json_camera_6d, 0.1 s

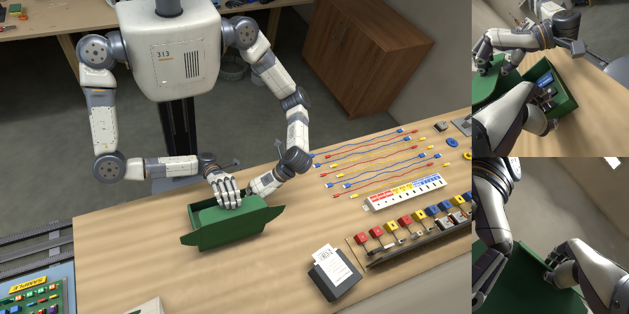R -4 150 876, 32 88 -34, 25 -43 -87, 13, tips 16 36 124, 22 64 126, 3 64 128, -13 58 122, -28 59 110. L 78 138 1032, -7 59 80, 94 -23 26, 23, tips 15 -27 124, 21 -66 125, 4 -65 125, -13 -66 122, -27 -69 110. Base. Camera 1002, 7 -58 -81
{"right": {"position": [-0.004, 0.150, 0.876], "rotation": [0.914, -0.190, 0.358, 0.251, -0.427, -0.869], "gripper": 0.013, "thumb": [0.016, 0.036, 0.124], "index": [0.022, 0.064, 0.126], "middle": [0.003, 0.064, 0.128], "ring": [-0.013, 0.058, 0.122], "little": [-0.028, 0.059, 0.110]}, "left": {"position": [0.078, 0.138, 1.032], "rotation": [-0.340, -0.770, 0.540, 0.938, -0.235, 0.256], "gripper": 0.023, "thumb": [0.015, -0.027, 0.124], "index": [0.021, -0.066, 0.125], "middle": [0.004, -0.065, 0.125], "ring": [-0.013, -0.066, 0.122], "little": [-0.027, -0.069, 0.110]}, "base": [0.000, 0.000, 0.000]}

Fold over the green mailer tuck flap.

{"right": {"position": [-0.004, 0.165, 0.885], "rotation": [0.911, -0.194, 0.364, 0.275, -0.372, -0.887], "gripper": 0.028, "thumb": [0.015, 0.026, 0.124], "index": [0.021, 0.067, 0.125], "middle": [0.004, 0.067, 0.125], "ring": [-0.013, 0.067, 0.121], "little": [-0.028, 0.066, 0.110]}, "left": {"position": [0.079, 0.142, 1.038], "rotation": [-0.339, -0.778, 0.529, 0.939, -0.241, 0.246], "gripper": 0.025, "thumb": [0.015, -0.027, 0.124], "index": [0.021, -0.066, 0.125], "middle": [0.004, -0.069, 0.128], "ring": [-0.013, -0.066, 0.122], "little": [-0.027, -0.069, 0.110]}, "base": [0.000, 0.000, 0.000]}
